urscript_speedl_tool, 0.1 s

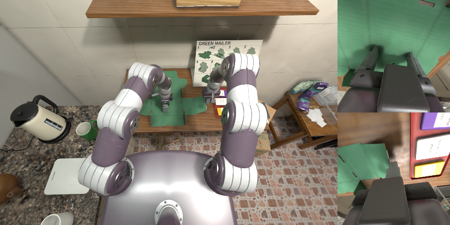R 249 742 507, 1 100 -1, 100 -1 5, 0. L -24 776 498, 0 100 0, 5 0 -100, 80. Base. Head 0 60. Camera 792, 0 87 50, 100 0 0

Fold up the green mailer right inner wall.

speedl(in_tool([-0.005, -0.087, -0.061, 0.00, 0.00, 0.00]), a=5) # right
rq_move(241) # right
speedl(in_tool([-0.004, 0.000, 0.000, 0.00, 0.00, 0.00]), a=5) # left
rq_move(38) # left
set_base([0.000, 0.000, 0.00])
set_head([0.00, 0.00])
